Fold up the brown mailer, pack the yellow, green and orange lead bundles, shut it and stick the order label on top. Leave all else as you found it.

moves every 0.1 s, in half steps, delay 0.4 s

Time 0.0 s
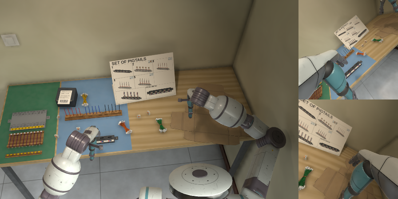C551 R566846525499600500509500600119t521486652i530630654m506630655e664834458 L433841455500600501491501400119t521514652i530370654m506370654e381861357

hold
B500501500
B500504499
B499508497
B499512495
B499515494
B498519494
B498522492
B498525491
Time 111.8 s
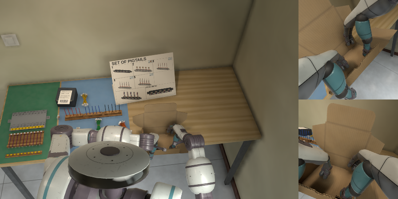C551 R539883491465593510494487599080t521508654i530610655m506606654e575874353 L511890475498599489481489403080t521492653i529392655m506392654e391836463

R500500506t500481496m500524498 L502514498
Rt500491499i500498500m500509500 Li501502500
R506486502t500498500i500496501m500504500 Lm500498501
R516458499t500503500i500493500m500501499
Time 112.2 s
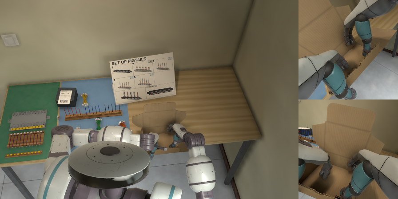C551 R539883492465593509491487599079t522509654i530610655m506606655e576873354 L511890476499599489483489402080t521492653i529392654m506392654e391837463

R522444497i500495500
R518454497t500503500i500499500m500499500e514490511 Lm499497501
R510476498t499495500i500505500m500502501
Rt499492500i500506500m500503501 Li502501501
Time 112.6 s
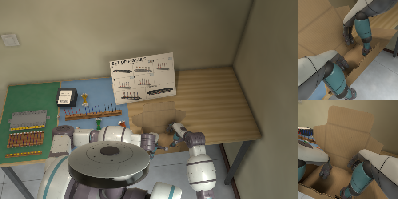C551 R540879492465593509490486599078t522509654i530606655m506608655e578872356 L511890476498599489484489402080t521492653i529392654m506392654e392837463

Rt499491499
Rt499493499
Rt499494499
hold
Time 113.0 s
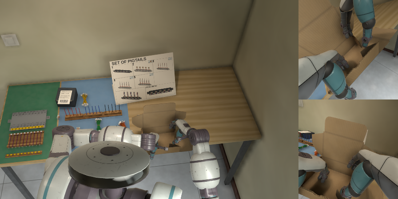C551 R542872492465593510489486598079t522509654i530608655m506609655e580871357 L511890476498599489484489402080t521492653i529392654m506392654e393837463

hold
Rt499499500
R502500502t499498500i500502500m500502500
R516486507490498502500t499494500i500505500m500505500
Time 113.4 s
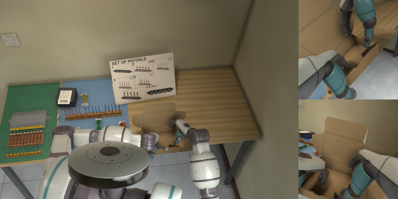C551 R542872492465593509489486598086t521503653i530610655m506610655e580871357 L511890476498599489484489402080t521492653i530392655m506392655e392837463

R538466511476498503500t500490500i500508500m500508500
R558466508480494505500t500491500i500510500m500510500
R568486500496492510500t501493500i500508500m500511499
R572504493508490512500t501494499i500510499m500512499 Li501500500
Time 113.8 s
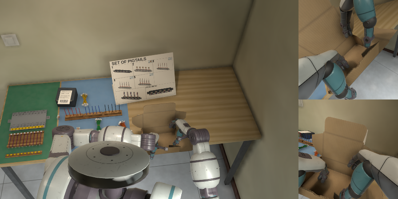C551 R542872491465593508489487599088t521502653i530611655m506611655e580871357 L511890476498599489484489402080t521492653i530392655m506392655e392837463

R576510491514488513500t501495499i500508499m500509500 L498514496494500502500
R576516491515492515500m500505500
R574522489517496517500e495512462
R571528487519504523500
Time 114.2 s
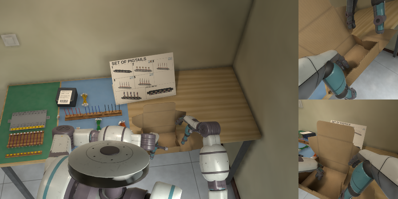C551 R556867491459591499484493598115t521490653i530625655m506626654e588864362 L511890476498599489484489402080t521492653i530392655m506392655e392837463

R565532486521512529500 Lm500498500
R555536486521518531500 Li501500500
R545536486521522529500
R534534487519522529500
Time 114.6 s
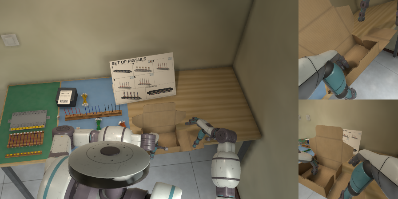C551 R570869489449586508481480596119t522487652i530628654m506631654e589865356 L511890476499599489485489402080t521492653i530392655m506391655e392837463

R528532489515522527500 Lm500499501
R524532491513520524500
R522532491513520524500
R520530491515520525500
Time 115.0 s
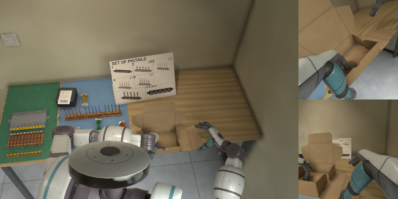C551 R581875487435570528500462593119t522487652i530628654m506631654e580872346 L511890476499599489485489402080t521492653i530392655m506391654e392837463

R520530491515520525500
R514522495509514518500
Lm499499501
Li500501500
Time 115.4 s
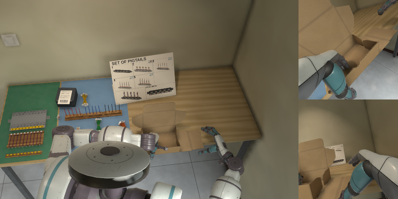C551 R586881485428553546522454586119t522487652i530628654m506631654e568879341 L511890476499599489485489402080t521492653i530392655m506391654e392837463

hold
R502502502
R498522504 L498514498i500500501
R494548508 Li500500501
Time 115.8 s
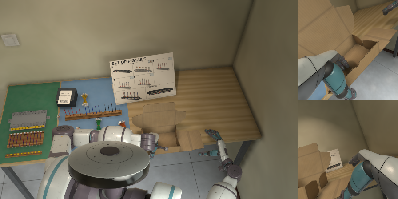C551 R588884484427542554533452581119t522487652i530628654m506631654e558882341 L511890476499599489485489402080t521492653i530392655m506391654e392837463

R487554524 Li500499500
R486538546 Li500500499m500499500
R488520560
R488508566
R490490548494504510500
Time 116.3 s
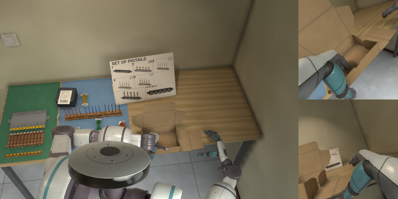C551 R587890485427542554533452581119t522487652i530628654m506631654e556883344 L511890476499599489484489402080t521492653i530392655m505391655e392837463

R497470522487506524500
R500464510481504529500 Li501500501m501499501
R502468510479500529500t500501500
R495476514477498529500 Li501501501m501500501
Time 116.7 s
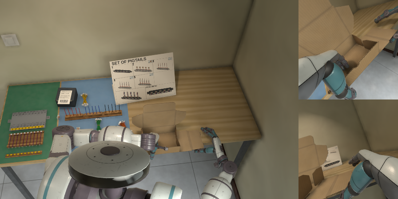C551 R585894496427542554533452581119t522486652i530628654m506631654e556882352 L511890476499599489484489402080t521492653i530392654m505392654e392837463

R485478517475494529500
R475478517475492529500 Li500502501
R469478517475490529500 Lm501500501
R463482519475488525500t502501501
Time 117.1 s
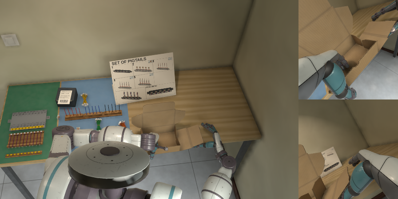C551 R584886500419532550543473586119t521486652i530628654m506631654e561880353 L511890476499599489485489402081t521492653i530391655m506391654e392837463

R459488521475484523500t503501501 Li501501500
R453492516477480521500
R451492514479480517500t503501500 Lm500501500
R450494510482482513500
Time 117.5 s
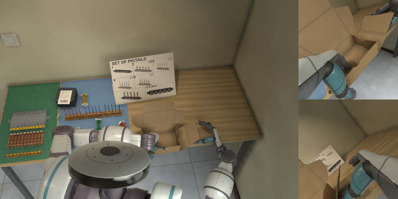C551 R579881502411523540540496591119t520486651i530628654m506631654e565878356 L511890476499599489485489402081t521492653i530392655m506391655e392837463

R448498506484482511500
R448498504484482507500 Li500501499
R452496504486482505500t501501501
R456496502488484504500
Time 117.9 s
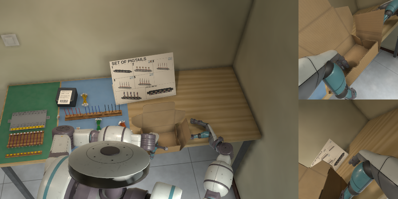C551 R569878505404514524527517595119t521486652i530628654m506631654e569875362 L511890476499599489485489402080t521492653i530392655m506392655e392837463

R458496500490488500500
R458496498492490492500t501499500 Lm500500501
R456498498495490484500 Li501501501
R460502497499492476500 Lm500500501
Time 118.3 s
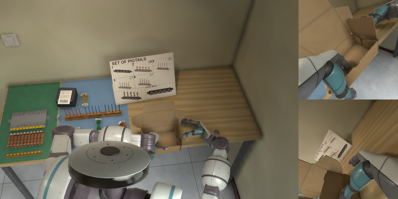C551 R556877506401509508510530595119t522487652i530628654m506631654e570873368 L511890476498599489485489402080t521492653i530392654m506392654e392837463

R468506497503492468500
R474512495505492466500
R478516495503494468500t499502500
R484514495503496478500t498502500
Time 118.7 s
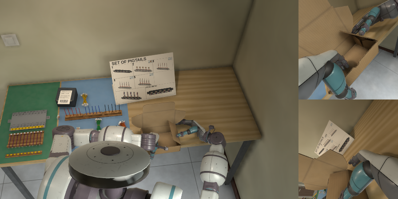C551 R548877505401516499505535593119t523485652i530628654m506631654e573871370 L511890476498599489485489402080t521492653i530392654m506392654e392837463

R494506500502498490500
Rt497501500
hold
Rt497501500
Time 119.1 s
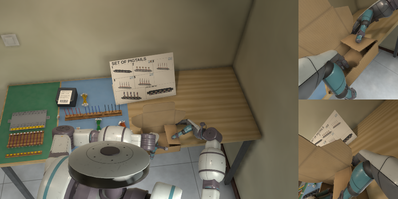C551 R543880503408538493507532594119t524486652i530628654m506631654e576869369 L511890476499599489485489402080t521492653i530392654m506392654e392837463

Rt496501500
Li501502501
hold
hold
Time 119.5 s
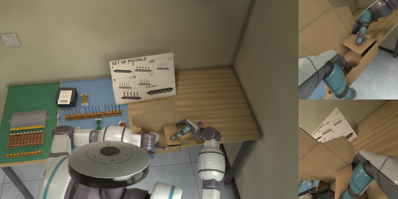C551 R543880503409540493507532595119t523486652i530628654m506631654e576869370 L511890476499599489485489402080t521492653i530392655m506392654e392837463

Rt497502499
hold
Rt497502500
Rt495504500 Li501502500
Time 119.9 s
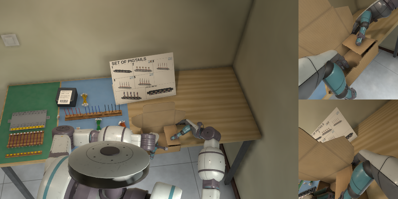C551 R543880503409540493507532595119t522487652i530628654m506631654e576869369 L511890476499599489485489402080t521492653i530392655m506392655e392837463

Rt497505501
Rt498505501
hold
Rt500504501 Li501501500
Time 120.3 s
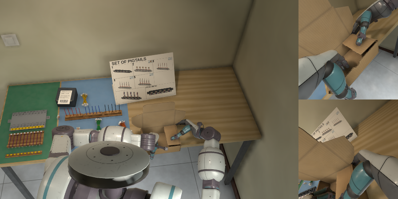C551 R543880503409540493507532595119t521487651i530628654m506631654e576869369 L511890476499599489485489402080t521492653i530392655m506392655e392837463

Rt500503501 Lm499500501
hold
Lm499500500
hold
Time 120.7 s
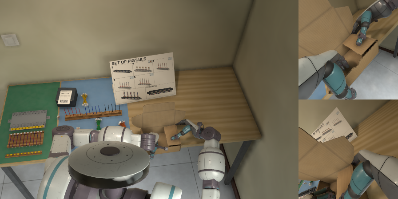C551 R543880503409540493507532595119t520489651i530628654m506631654e576869369 L511890476499599489485489402080t521492653i530392655m506392655e392837463

hold
Rt500503500
hold
Li501502500e501520484
Le501546464
Le504564450
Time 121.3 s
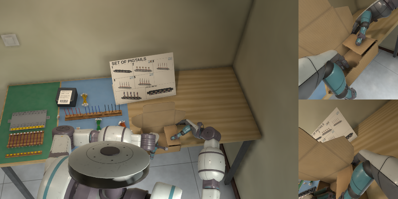C551 R543880503409540493507531595119t521489652i530628654m506631654e576869369 L511890476499599489485489402080t521492653i530392655m505392654e392837463

Lm500500501e508568444
Le512566440
Li500502500e516564439
L500514496494500502500e518564437
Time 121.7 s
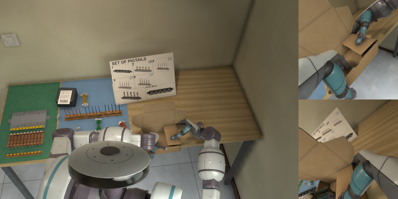C551 R543880503409540493507531595119t522490651i530628654m506631654e576869369 L511890476499599489484489402080t521492653i530392654m505392654e392845457

Rt498502501 Le522562435
Li500501500e527558431
L498514496e529556429
Lm501500501e533554429
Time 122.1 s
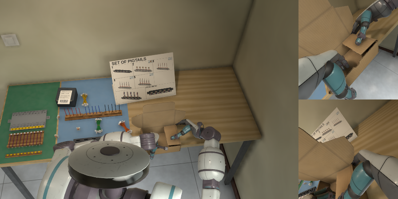C551 R543880503409540493507531595119t523490651i530628654m506631654e576869369 L511890476499599489484489402080t521492653i530392654m505392654e395858444

Le537552427
Le541546427
Li499500501e543542426
Le547540424
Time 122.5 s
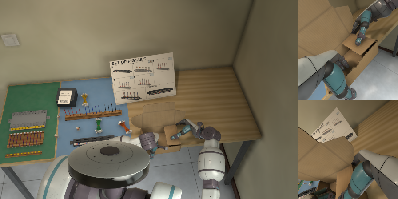C551 R543880503409540493507531595119t522490652i530628654m506631654e576869369 L511890476499599488484488402080t521492653i530393654m505392654e400867434

Le551536424
Li499499500e555532424
Le559528424
Le563522426
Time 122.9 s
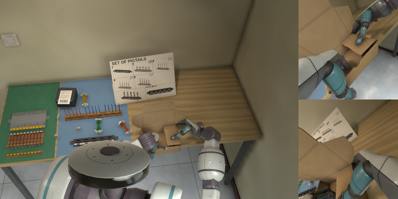C551 R543880503409540493507531595118t522490652i530628654m506631654e576869369 L511890476499599489484489402080t521492653i530393655m506391654e407877419

Le548514444
Lm501501501
hold
hold
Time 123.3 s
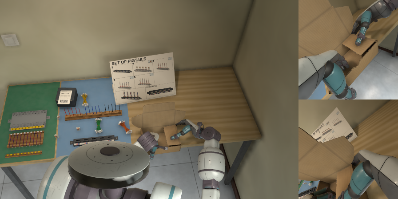C551 R543880503409540493507532595118t522491652i530628654m506631654e576869369 L511890476499599489484489402080t521492653i530393655m506391655e422884400

Li499499499m501502500
hold
L498514498
Li500499500
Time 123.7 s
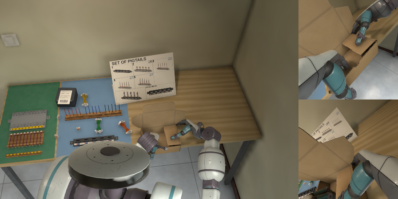C551 R543880503409540493507531595118t522491652i530628654m506631654e576869369 L511890476499599489484489402080t521492653i530392655m506391655e424885396

L504496498492502502500t500498500i500504501m500503501e503494522
L516456505488510502500t500494500i500507501m500507501e499476582
L522416511492520500500t500491500i500506500m499505500e479456629
L510398510508532496500t500496500i500504500m500505500e437446634
L496410506522542489500t500496500i500504500m500505500e415456593
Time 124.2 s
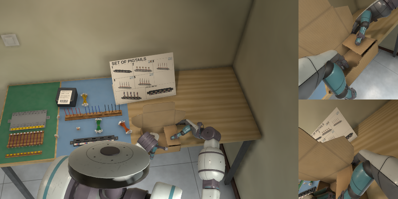C551 R543880503409540493507532595118t522491652i530628654m506631654e576869369 L511890476498599489484489402080t521492653i530392654m506391654e424885396

L494430504531546483500t500500499i500501500m500501500e408474543
L504450510535548479500t500490499i500507499m500503499
L523468523535548475500t500499500i500501500m500501500
Rt498501500 L541482536533548473500t500497500i500502500m500502500
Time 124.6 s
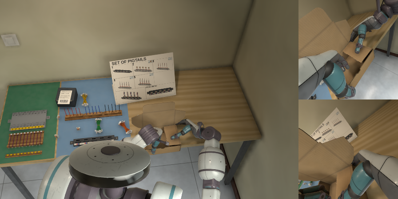C551 R543880504409540493507532595118t522491652i530628654m506631654e576869369 L514873477497600493466492406066t521485653i529399655m506399655e413875422

L553490542531548471500t500502500i500498500
L556492546531550471500t500501500
L556494546533550469500
L556496544531550469500m500499500
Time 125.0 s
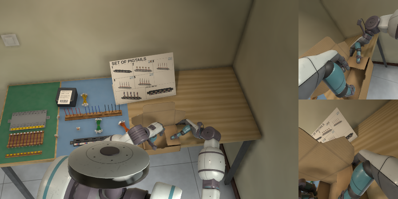C551 R543880503409540493507531595117t522491652i530628654m506631654e576869369 L518863482513598516437521425058t521481653i529403654m506402654e397872425

L553500542529550471500
R500502500 L545510534525546475500e451408592
L529530515517540481500e454394596
R506496500 L512542504508532488500e465396587
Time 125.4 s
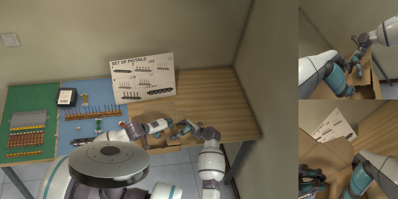C551 R543880503409540493507531595117t522491652i530628654m506631654e576869369 L531861491540587529422549460059t521482653i529402654m506402655e387865433

R524480503504500500500 L502540502504520496500e480420563
R546468506508498500500t499501500 L502530502500512502500e495450540
R570472507514500505500t500496500 L502524500498506508500e505484516
R582490503522502509500t501495500 L502518500498500510500t500502501e508504502
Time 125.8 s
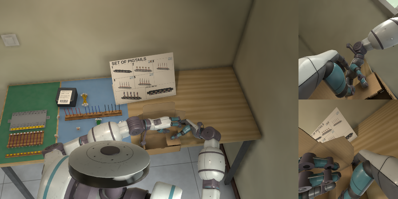C551 R543880503409540493507532595117t522491652i530628654m506631654e576869369 L540863496559576528423563491060t521482653i529402654m506401655e380850447

R576524497529504515500t501495499 Le506508498
R552546494533506521500t501498500 L504504500498500506500
R498548490529502521500 L508514502493498518500t500503500
R460532491521500515500 L512524504491494530500
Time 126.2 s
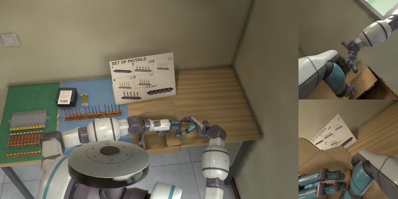C551 R554874505408539496506524597119t521489652i530628654m506631654e580867370 L541870497560577523421562499058t521480653i529402654m506401655e379841455

R464518495 L514530505491494536500t501504500
R488506498504500502500 L516530505493494538500
L520530503493494538500t501503500
L522534501495494538500t501502500
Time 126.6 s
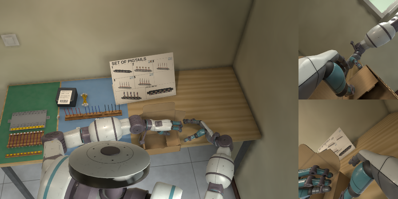C551 R560882503404526505506503600119t521486652i530628654m506631654e570873368 L542873497551583521415553496058t521481653i529402654m506401655e384843456

L522536501495494538500
L522536501495494536500t501500500
L524538497497494530500
L522532497497496522500t501498500
